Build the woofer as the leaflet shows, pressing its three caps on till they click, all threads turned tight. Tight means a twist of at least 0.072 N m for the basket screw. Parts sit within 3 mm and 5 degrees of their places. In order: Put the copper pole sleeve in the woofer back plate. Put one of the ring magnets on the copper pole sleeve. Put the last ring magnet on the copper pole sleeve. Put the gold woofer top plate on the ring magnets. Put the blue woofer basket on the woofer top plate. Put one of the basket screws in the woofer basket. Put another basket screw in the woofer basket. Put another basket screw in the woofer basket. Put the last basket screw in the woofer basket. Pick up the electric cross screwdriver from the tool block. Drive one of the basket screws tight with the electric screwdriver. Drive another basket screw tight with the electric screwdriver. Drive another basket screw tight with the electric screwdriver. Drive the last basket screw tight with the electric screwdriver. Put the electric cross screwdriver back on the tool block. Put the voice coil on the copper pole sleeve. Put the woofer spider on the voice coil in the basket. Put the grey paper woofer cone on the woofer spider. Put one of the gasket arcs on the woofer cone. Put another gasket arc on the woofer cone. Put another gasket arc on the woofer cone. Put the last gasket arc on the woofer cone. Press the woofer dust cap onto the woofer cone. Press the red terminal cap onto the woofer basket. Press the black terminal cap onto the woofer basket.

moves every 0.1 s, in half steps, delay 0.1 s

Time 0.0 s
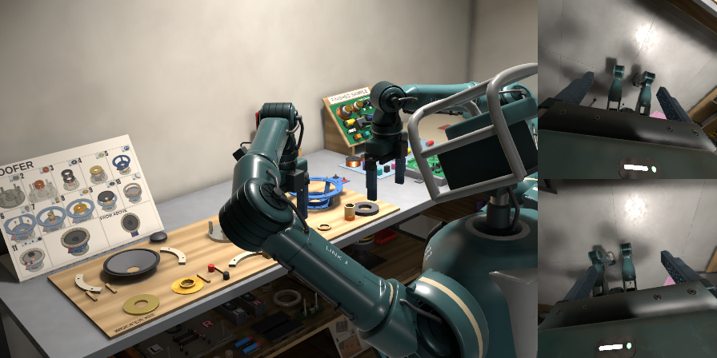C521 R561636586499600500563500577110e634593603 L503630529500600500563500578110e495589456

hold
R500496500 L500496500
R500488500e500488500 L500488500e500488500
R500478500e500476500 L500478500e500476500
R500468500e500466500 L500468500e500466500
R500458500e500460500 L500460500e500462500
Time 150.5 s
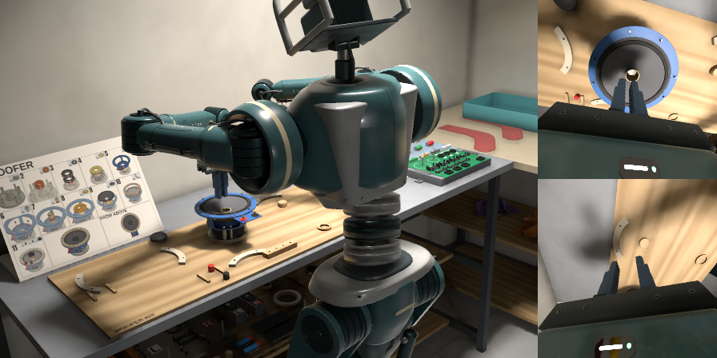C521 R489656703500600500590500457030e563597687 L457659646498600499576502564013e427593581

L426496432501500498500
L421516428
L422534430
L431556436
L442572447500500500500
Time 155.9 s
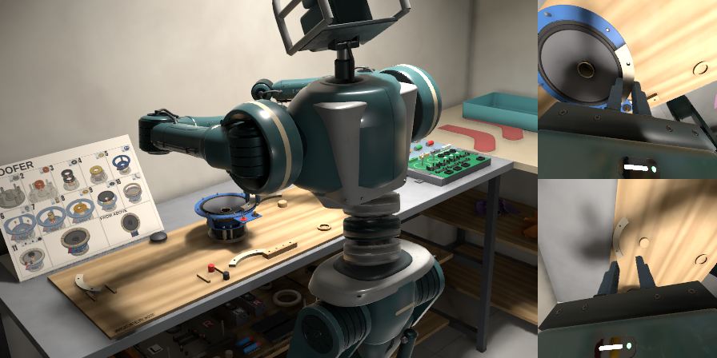C521 R489656703500600500590500457030e563597687 L479665647499600500600501491016e434596590

hold
hold
L500504500500500500510
L500504500500500500508
hold
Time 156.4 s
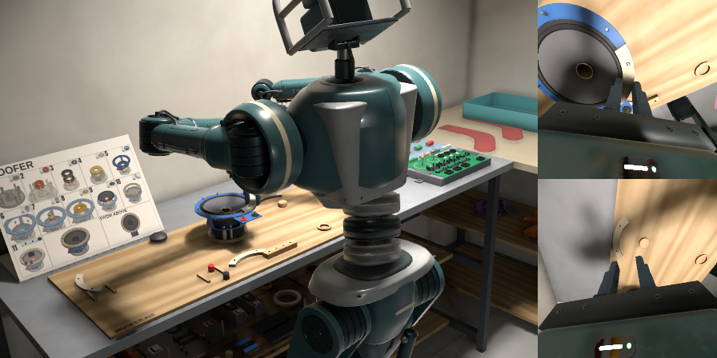C521 R489656703500600500590500457030e563597687 L479667647499600500600501491022e434597590

hold
L500498500
L500488500
L498476499500500500506
L488468493
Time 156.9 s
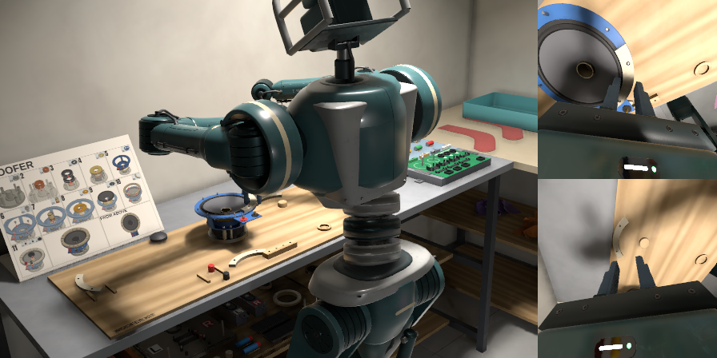C521 R489656703500600500590500457030e563597687 L479665647499600500600501491026e434597590

L474468483500498500500
L448472468500492500500
L425476455500488500500
L410482445500482500500
L402486439500474500500
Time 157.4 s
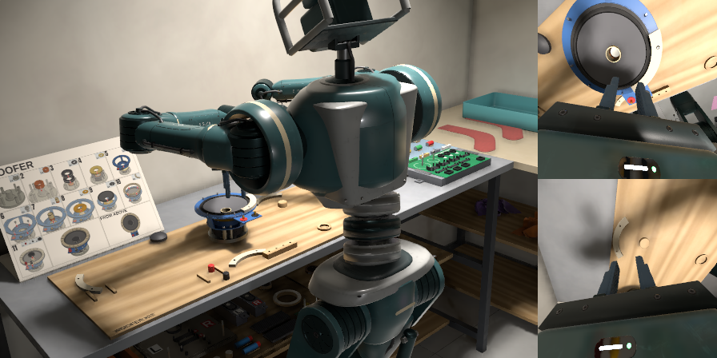C521 R489656703500600500590500457030e563597687 L466657639499600500600501498030e426592581

L400492438501472498500
Re500498500 L398494438498472499500e463490403
L402496437498472499500e473488412
L402496437500470500500
L400498436500470500500
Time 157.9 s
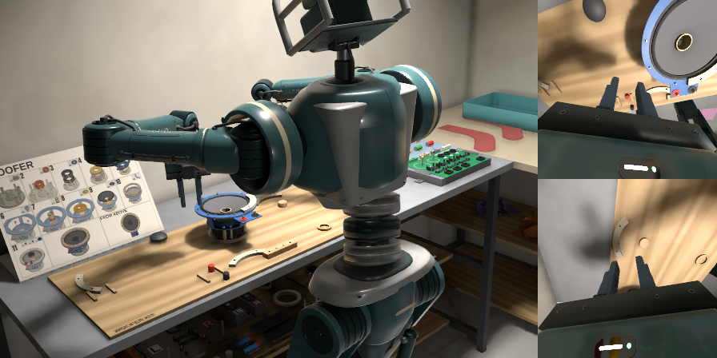C521 R489656703500600500590500457030e563597687 L439655622500600501597500524030e415589555

L398500438498472499500
L398500438497472501500
R500502500 L398500438499470502500
R496512500 L399500436500470500500
R487526501 L400502436500472500500
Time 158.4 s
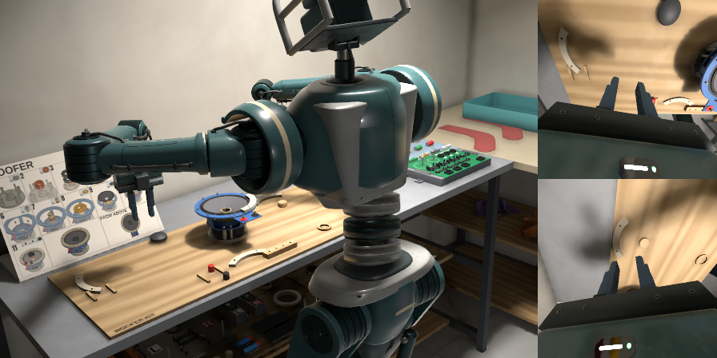C521 R489657703500600500590500457030e563597687 L412655604500600500586500550030e413590532

R476552501 L400502438500472500500e507496455
R469574503 L402502439500474500500
R464584503 L410502445499482502500
R466580504 L426502453499490502500
R473560502 L449502467
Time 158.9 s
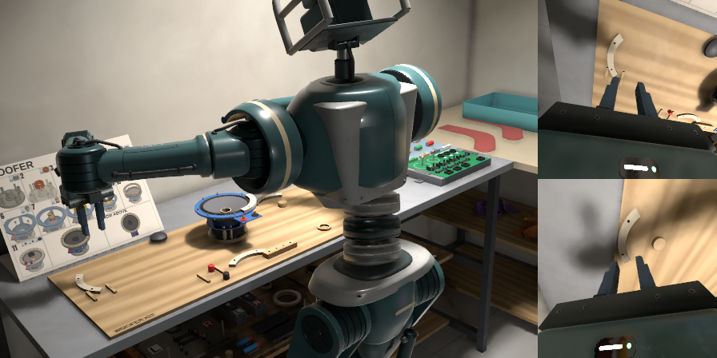C521 R481674703500600500590500457030e554604684 L386656588500600500574500568030e414590520

R484538502 L470502479500498500500
R494516500500498500500 L486500492
R498504499
hold
hold
hold
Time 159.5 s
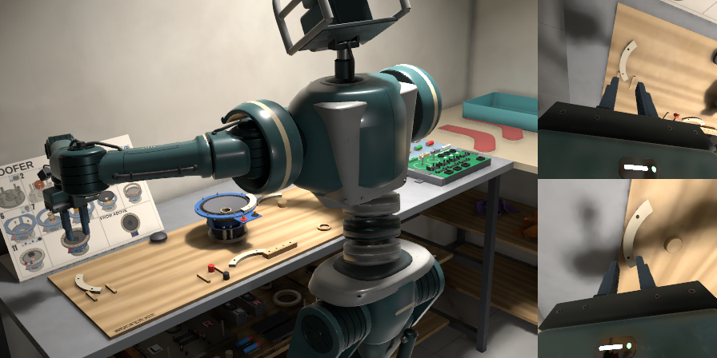C521 R478681703500600500591500458030e548608681 L380656584500600500572499569030e415591518

R502508501
R503516499
R503530497
R501536496
R501532496
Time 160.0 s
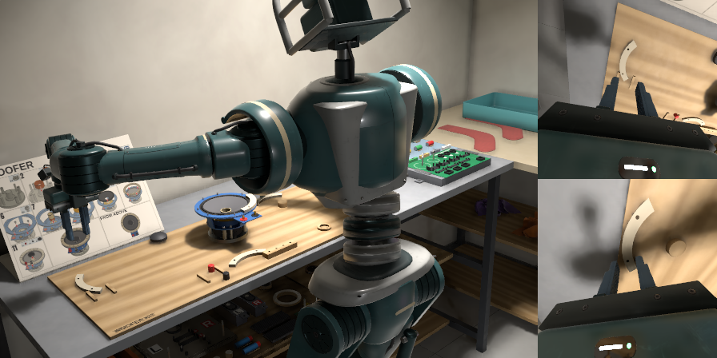C521 R479686703500600500591499458030e548610680 L380656584500600500572500569030e415591518

R500520500
hold
R500502500
R500500500502498501470
hold
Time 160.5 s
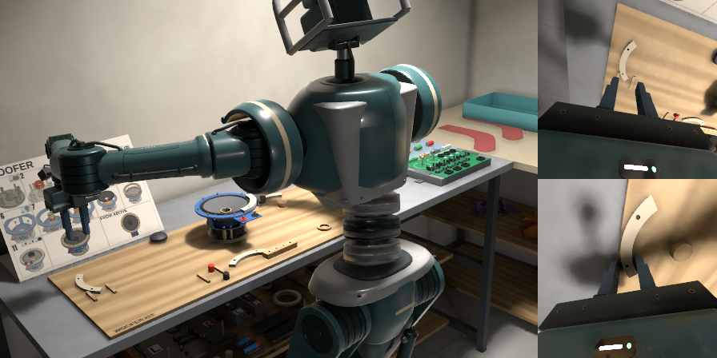C521 R479689703500600500591500458030e547612679 L380656584500600500573500569030e415591518

R500500500500500500500
hold
hold
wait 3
R500488500
R498472499
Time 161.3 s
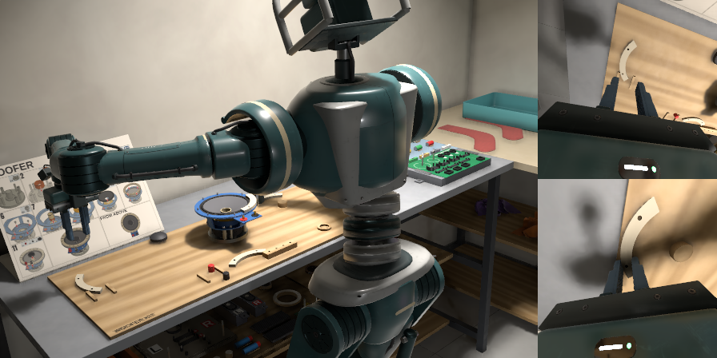C521 R479689703500600500591500458016e548612679 L380656584500600500573500569030e415591518

R496448494500496500500
R490430483500492500500
R474420462500482500500
R462420439500470500500
R453432423500464500500
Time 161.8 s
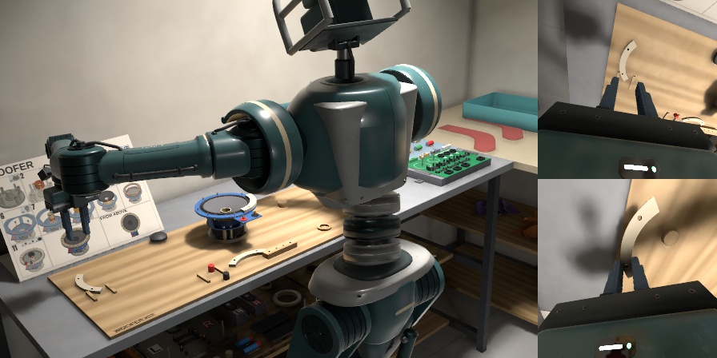C521 R476674698500600501594501465016e549605682 L380656584500600500573500569030e415591518

R447444412500462500500
R444458409500462500500
R443466406500462500500
R442474403500462500500
R442480402502462501500
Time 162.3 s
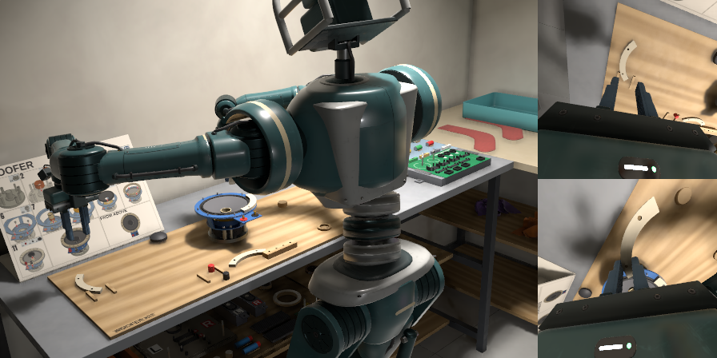C521 R462660675499600501600501500016e538599677 L380656584500600500572500569030e415591518

R441490401502462501500
R440500403500464500500
R448510415500472500500
R457520429501482503500
R473524455499490502500
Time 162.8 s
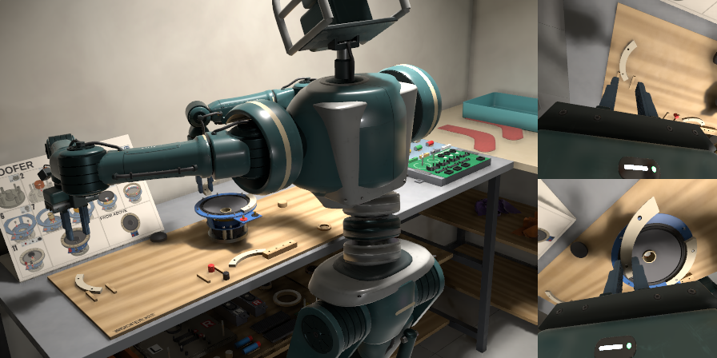C521 R446658648499600502594500533016e521598664 L380656584500600500572500569030e415591518

R487522478
R496512494
hold
hold
R500508500
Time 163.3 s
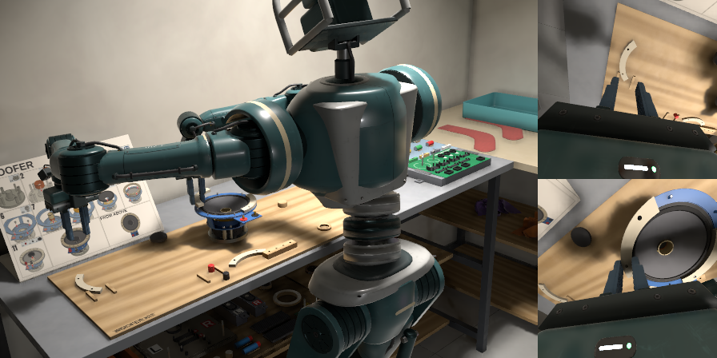C521 R443662642498600501593501537016e517600659 L380656584500600500573500569030e415591518

R500514500
R501518498
R501516498
R500514500
R499512502
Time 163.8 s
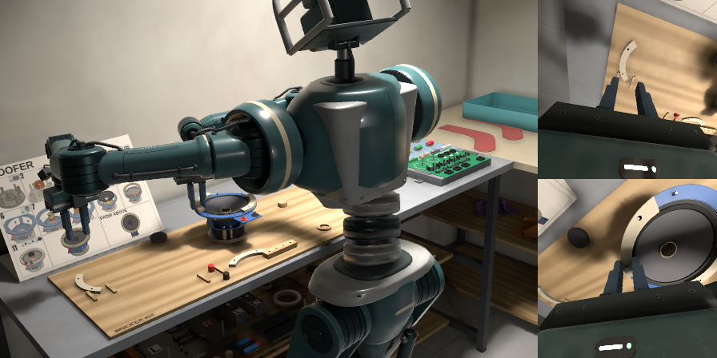C521 R443666641498600501593501537016e517602658 L380656584500600500572500569030e415591518

R500508500
hold
hold
R500506500503500499510
R500506500503500499507
hold
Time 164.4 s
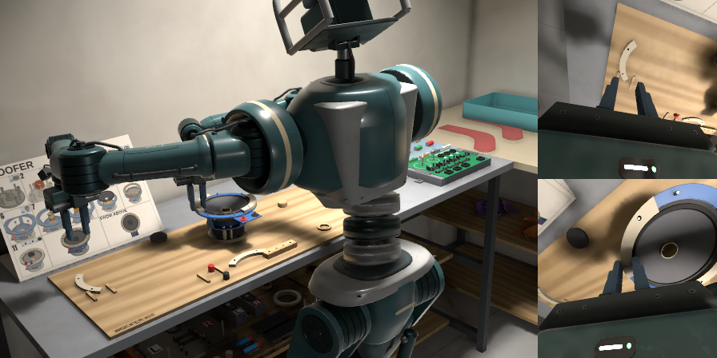C521 R443667641498600501593501537023e517603658 L380656584500600500572500569030e415591518

hold
R500494500
R500482500
R511472504499500502536
R530466510
